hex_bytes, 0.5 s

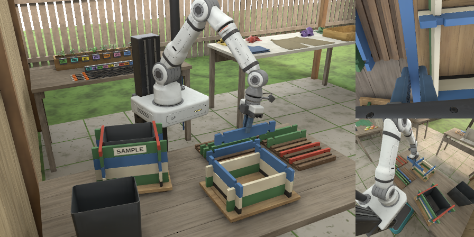R 271 653 1305, -18 98 -7, 39 1 -92, 11. Base. Camera 880, -1 41 91, 100 3 0

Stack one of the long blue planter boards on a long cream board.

6EDD89759800800800FF0800800800
